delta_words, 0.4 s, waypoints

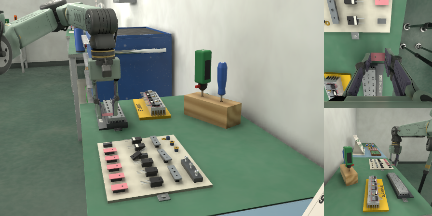R -163 287 896, 0 100 -1, -97 0 -25, 33. Base. Camera 1130, 0 30 95, 100 1 0

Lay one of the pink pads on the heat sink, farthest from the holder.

R left 23 down 1 away 162 tipaway 0 close 3
